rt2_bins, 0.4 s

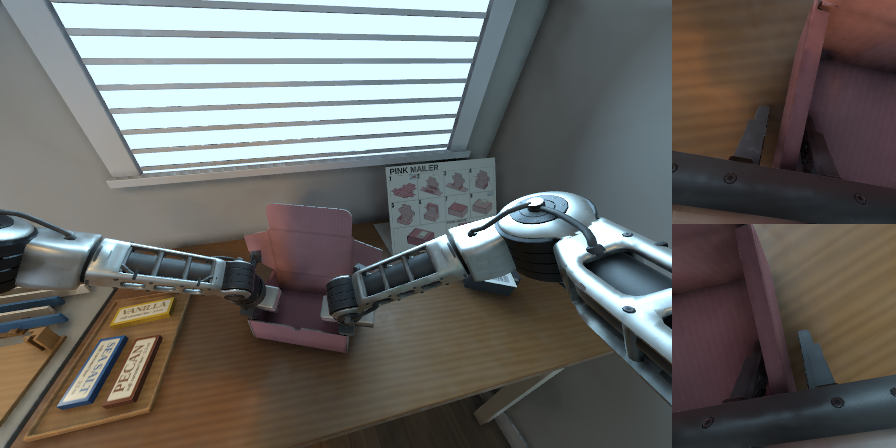R 436 -12 19, 35 -8 -93, -10 -99 5, 30. L 463 210 19, 36 1 -93, -12 -99 -6, 31. Base. Camera 121 4 548, 81 5 -59, 6 -100 0

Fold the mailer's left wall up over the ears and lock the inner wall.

0 128 130 145 135 126 127 177 128 127 147 121 129 129 177 128 128 128
